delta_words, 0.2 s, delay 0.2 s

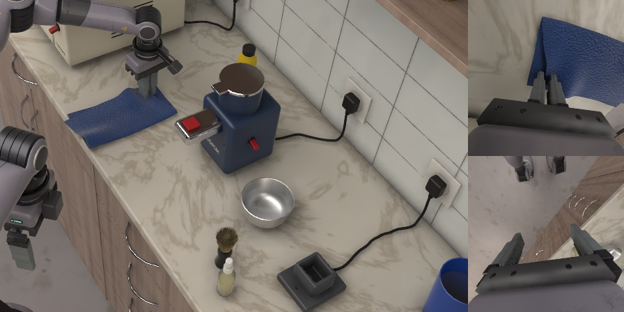R -232 987 650, 0 100 0, 19 0 98, 94. L -106 1257 1272, -1 100 0, -76 -1 -65, 11. Camera 1277, 7 76 65, 100 -9 0

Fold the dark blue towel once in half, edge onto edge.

R away 1 L left 6 down 4 near 4 tipaway 0 close 6
